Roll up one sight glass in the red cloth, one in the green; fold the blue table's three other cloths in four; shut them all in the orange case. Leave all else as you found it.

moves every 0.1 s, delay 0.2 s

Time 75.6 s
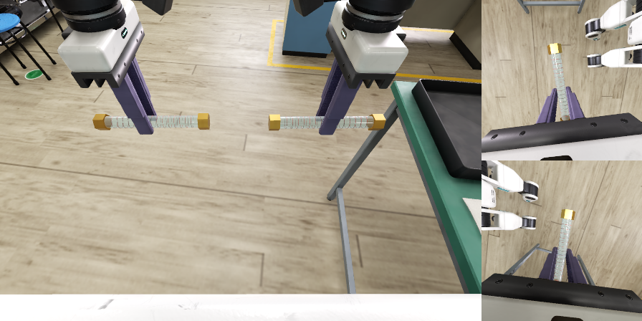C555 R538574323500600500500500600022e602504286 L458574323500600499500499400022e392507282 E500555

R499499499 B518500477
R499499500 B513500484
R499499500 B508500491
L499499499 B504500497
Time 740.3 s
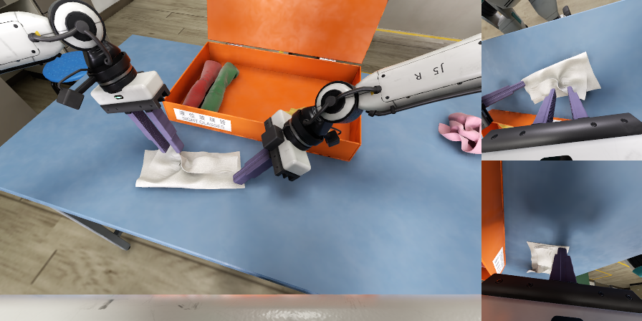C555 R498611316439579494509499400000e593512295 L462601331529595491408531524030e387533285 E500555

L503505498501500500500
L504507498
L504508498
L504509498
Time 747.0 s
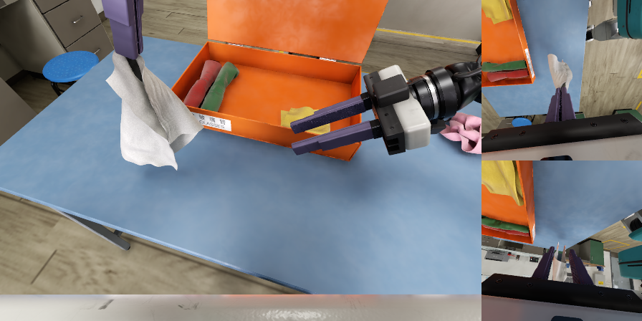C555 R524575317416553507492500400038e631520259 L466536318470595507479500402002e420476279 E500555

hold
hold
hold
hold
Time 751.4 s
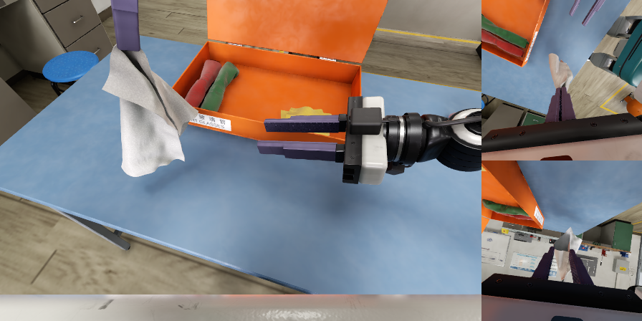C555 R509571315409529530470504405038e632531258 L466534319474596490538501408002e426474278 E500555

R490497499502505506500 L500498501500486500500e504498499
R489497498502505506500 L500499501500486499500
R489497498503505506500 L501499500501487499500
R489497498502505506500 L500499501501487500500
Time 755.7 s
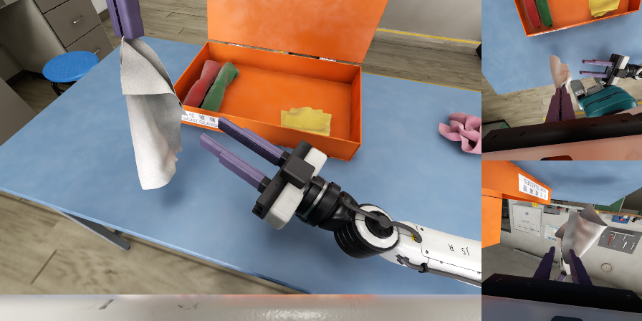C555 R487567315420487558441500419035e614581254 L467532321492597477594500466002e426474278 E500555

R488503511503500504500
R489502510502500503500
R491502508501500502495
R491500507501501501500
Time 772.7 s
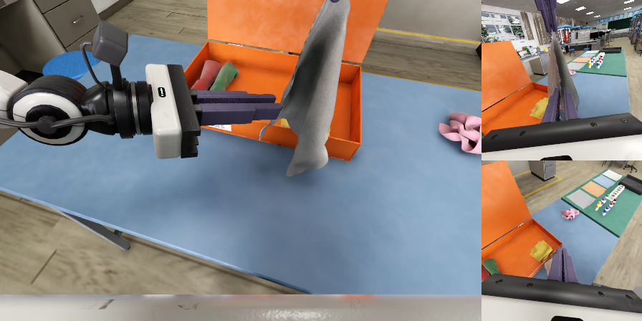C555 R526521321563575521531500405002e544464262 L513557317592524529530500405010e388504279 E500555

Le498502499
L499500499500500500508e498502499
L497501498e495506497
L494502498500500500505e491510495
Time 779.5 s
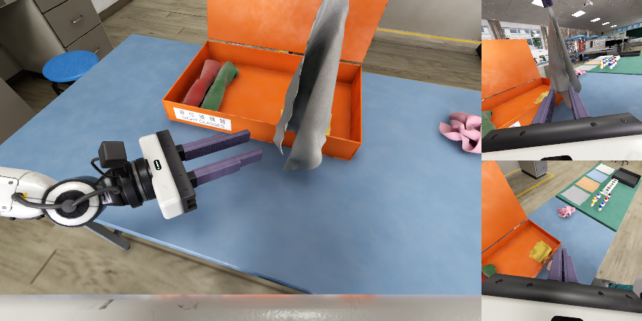C555 R526521323563577514521500402002e542467266 L506575313588510546546502411034e379535277 E500555

R501501505500505501500 L501503499503491497500
R500501504500505501500 L501503498502490497500
R500501504500506501500 L501502498502490496500
R501501504500506501500 L501502498503491496500
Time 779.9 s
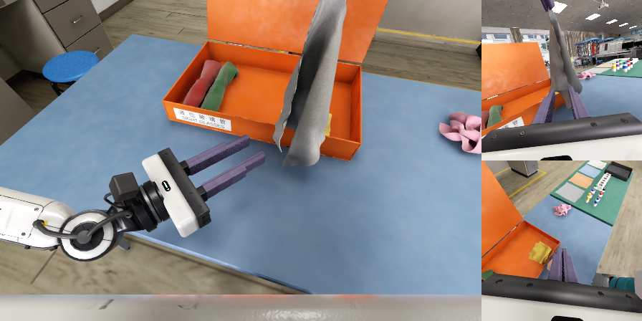C555 R526521325562578508513500401002e540469269 L507577313581504559559502419034e384544281 E500555

R501501504500506501500 L501503498503491496500
R500501504500506501500 L501503498502491496500e521525506
R500501504500505501500 L501502498502491497500
R500501503500504501500e496503502 L501502498502493498500
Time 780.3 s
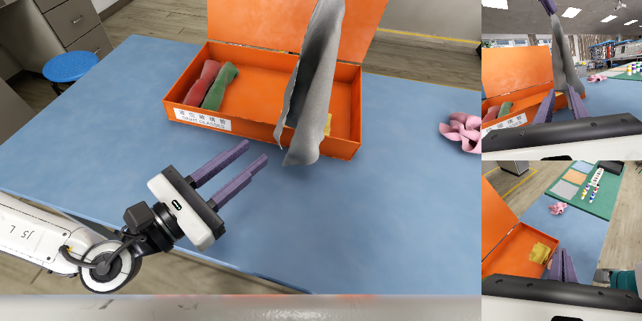C555 R527522327562579503504500400002e539472272 L507578312572497570570501428034e391555284 E500555

R500500502e496501499 L501501499501495498500
Re498500499 L500500499501497499500
R500500500
R500500500500501500500
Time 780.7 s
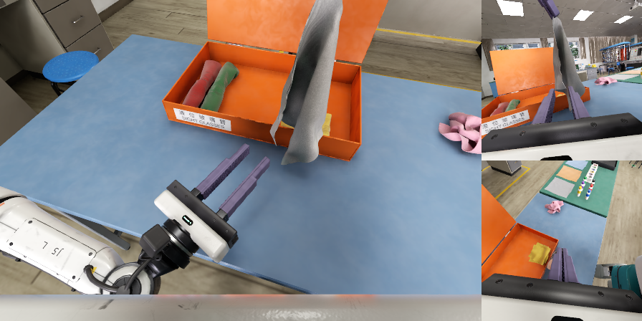C555 R527522328560580499498500400002e537474274 L508579311563493577577500436034e398563285 E500555

hold
hold
hold
hold
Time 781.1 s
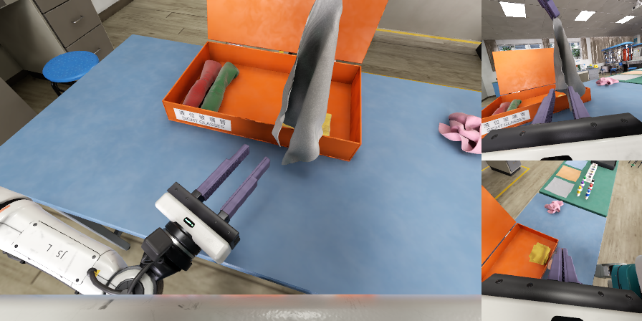C555 R527522328560580499497500400002e537474274 L508579311563493578578500437034e398564285 E500555

hold
hold
hold
hold
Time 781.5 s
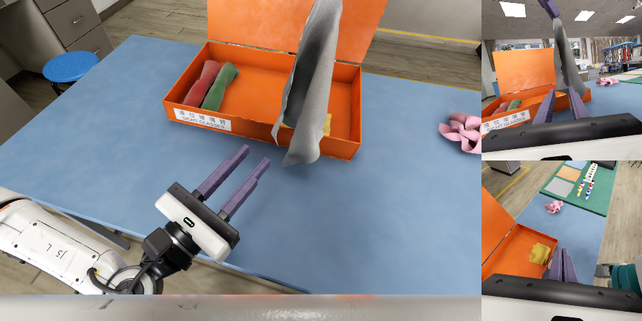C555 R527522328560580499497500400002e537474274 L508579311563493578578500437034e398564285 E500555

hold
hold
hold
hold
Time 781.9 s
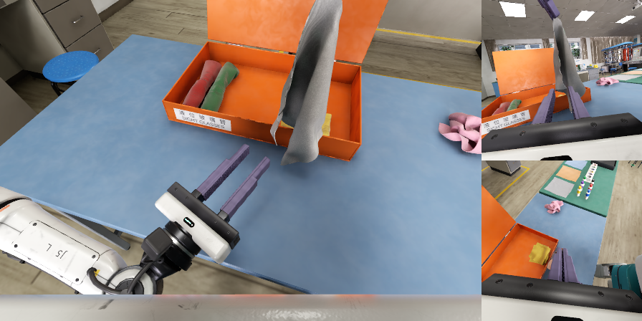C555 R527522328560580499497500400002e537474274 L508579311563493578578500437034e398564285 E500555

hold
hold
hold
hold
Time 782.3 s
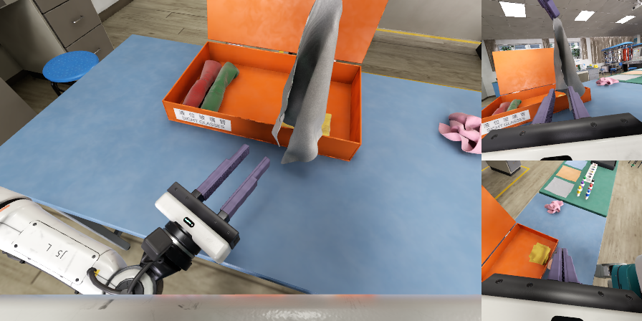C555 R527522328560580499497500400002e537474274 L508579311563493578578500437034e398564285 E500555

hold
hold
hold
hold
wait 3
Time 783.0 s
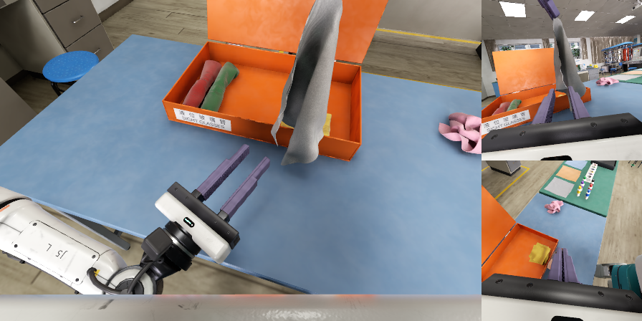C555 R527522328560580499497500400002e537474274 L508579311563493578578500437034e398564285 E500555

hold
L501500500500500500503
L502500501
L502500502500499499500
L504500504500498499500
L507500505501497499500
L510500506501496499500
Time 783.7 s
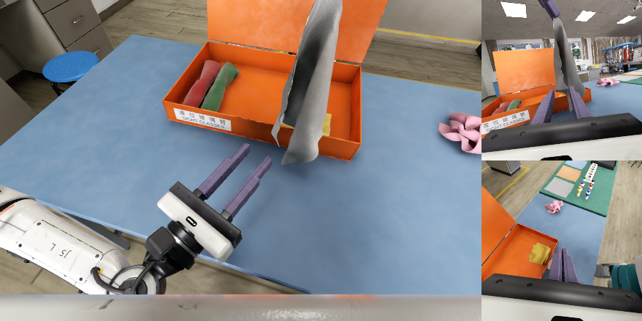C555 R527522328560580499497500400002e537474274 L508579312562492578579500438037e399565286 E500555

L510500507501495500500
L510499508500496500500
L509499508500496499500
L508500508
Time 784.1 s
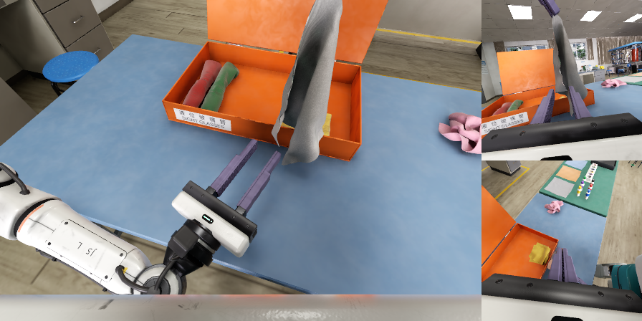C555 R527522328560580499497500400002e537474274 L513579315556491582582500443037e407570288 E500555

L507500508501499500500
L506499508
L505499507
L504499506
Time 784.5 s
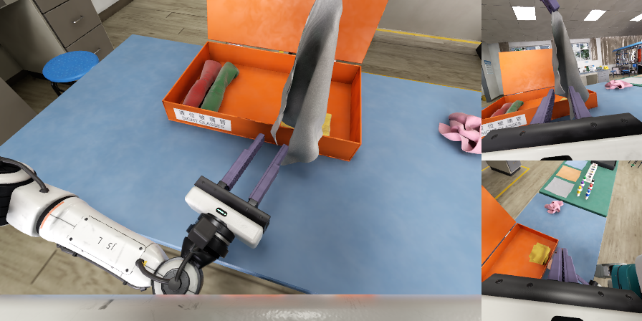C555 R527522328560580499497500400002e537474274 L516579319554489583584500446037e411571289 E500555

L503499505
L502499504
L502500503
L501500501
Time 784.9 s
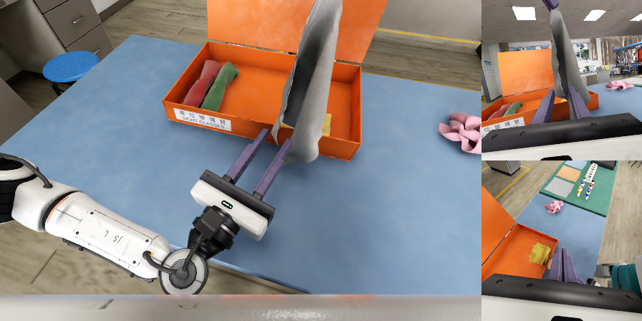C555 R527522328560580499497500400002e537474274 L518578321554489583584500446037e412570290 E500555

hold
hold
hold
L500500500500500500463
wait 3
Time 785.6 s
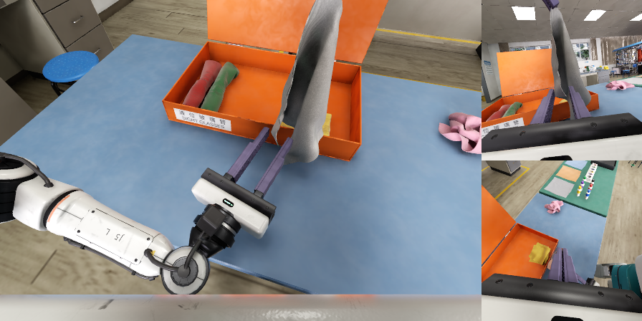C555 R527522328560580499497500400002e537474274 L518578321554489583584500446037e412570290 E500555

hold
hold
hold
hold
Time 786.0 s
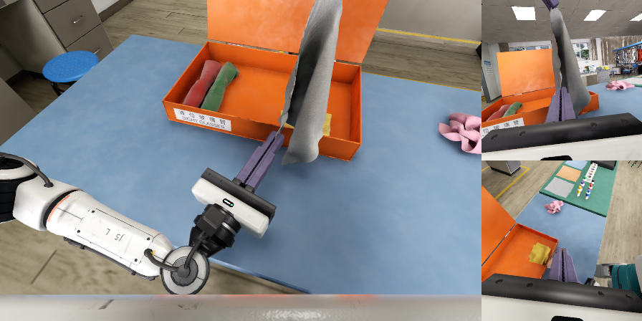C555 R527522328560580499497500400002e537474274 L518578321554489583584500445002e412570290 E500555

hold
hold
hold
hold
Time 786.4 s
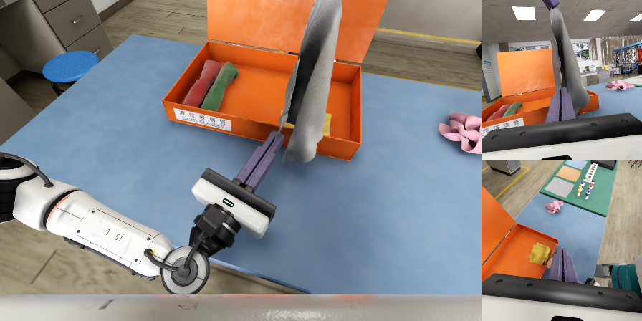C555 R527522328560580499497500400002e537474274 L518578321554489583584500445002e412570290 E500555

hold
hold
hold
hold
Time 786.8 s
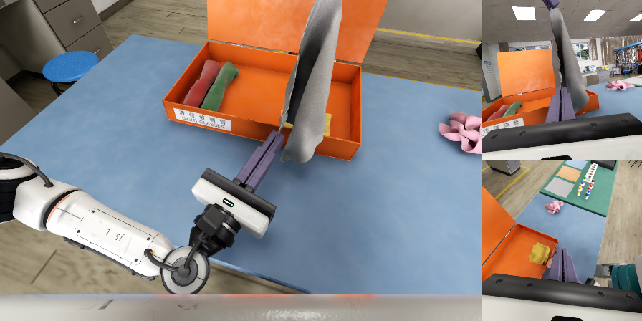C555 R527522328560580499497500400002e537474274 L518578321554489583584500445002e412570290 E500555

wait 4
Le502497503
Le507489509
Le513479517
Le519472521
Le522470520
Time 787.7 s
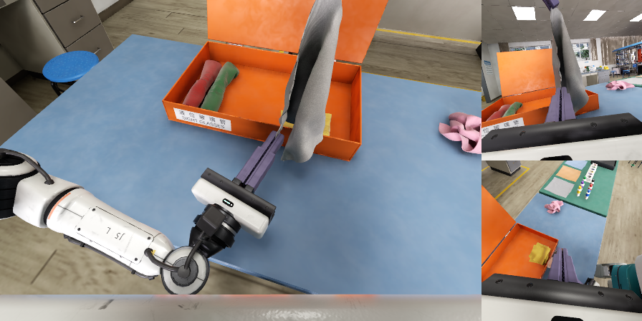C555 R527522328560580499497500400002e537474274 L518578321554489583584500445002e415565294 E500555

Le524469518
Le525469516
Le528470513
Le530470511
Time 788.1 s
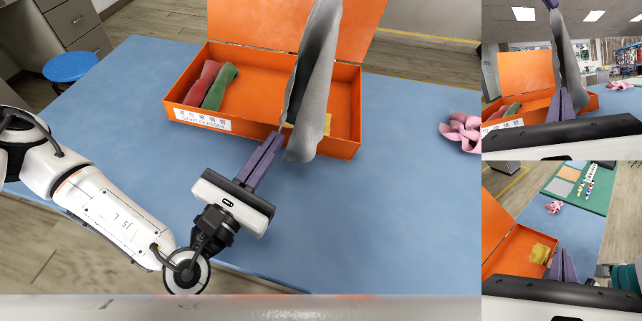C555 R527522328560580499497500400002e537474274 L518578321554489583584500445002e422555300 E500555

L500500500499500500500e524476507
R500501500500500501500 L498500500498501501500e506487502
R499501500500499502500 L495500499498502502500e487494500
R497501500500498502500 L492499498497505503500e473494497
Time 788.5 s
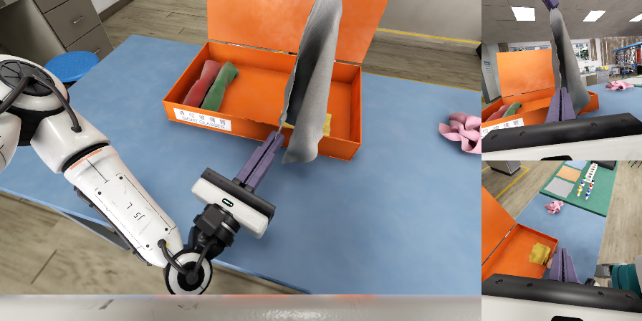C555 R527522328560580499497500400002e536474274 L518578321555490583584500445002e433543305 E500555

R496501501500498502500 L490498498496507504500e462489495
R495502501500498503500e506501505 L488498498495509505500e456482491
R494503501499498504500e509501506 L486499497494510506500e453477487
R495503501499498504500e504501505 L486499497493511506500e452475483
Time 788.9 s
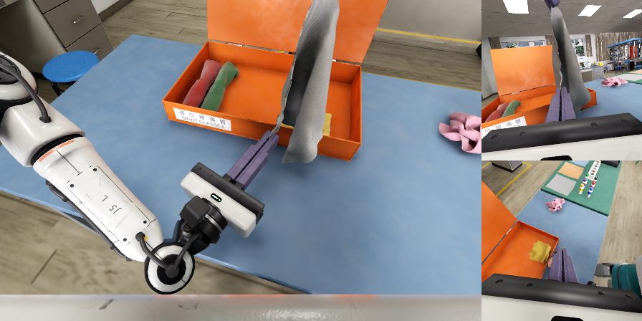C555 R526523328558581500500500400002e538473274 L515578321560496580580501440002e423539304 E500555

R495502502500498504500 L485498496493511506500e453474477
R494502502500498505500 L484498496494510506500e453477473
R494502501500498505500 L484497497494510506500e455479468
R494503501500498505500 L482497499494510507500e457479463
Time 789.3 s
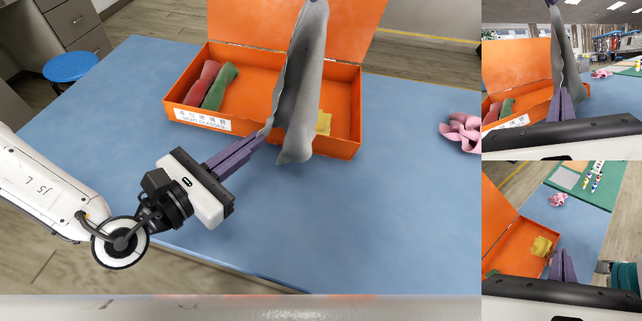C555 R523524329553585501503500400002e540474275 L508577319571509569570501428002e403529296 E500555

R493504502500498506500 L479497499494509508500e461480460
R493504502499498507500 L478497500494509509500e465482458
R493505502499498507500 L477496501494509510500e471484458
R493505502499498508500 L476496502494508509500e476486461
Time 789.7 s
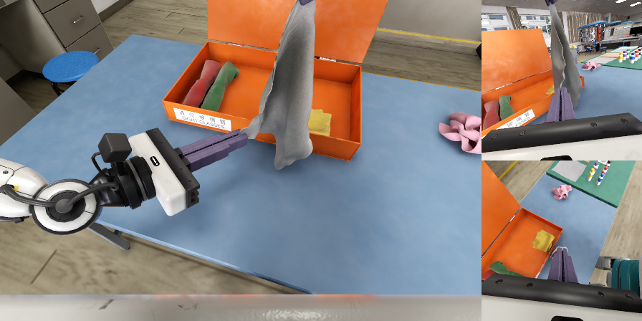C555 R521525330546589503506500400002e543473275 L500576319579522558559501419002e384520281 E500555

R493504501499498507500 L478495501495507508500e485486469
R495502501500499505500 L483497500496506507500
R496502501500499504500 L489497499497505505500
R496502501500499504500 L492495499498505503500
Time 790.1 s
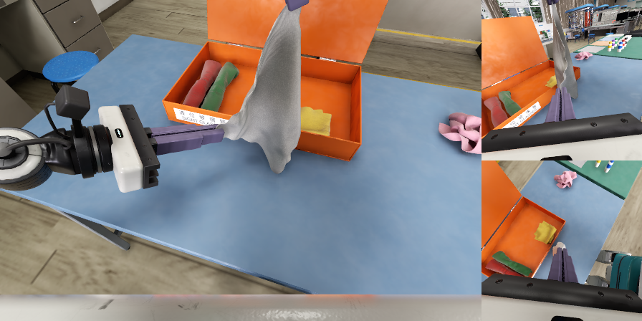C555 R517528330535593503509499400002e547473276 L489573319581538545548501412002e373512262 E500555

R496502501500499504500 L489497500498504504500e495500489
R494503501499499505500 L483498502497505507500e489514484
R493504502499499507500 L474498505495506511500e486523481
R492506502499499508500 L471496507495506511500e490519486
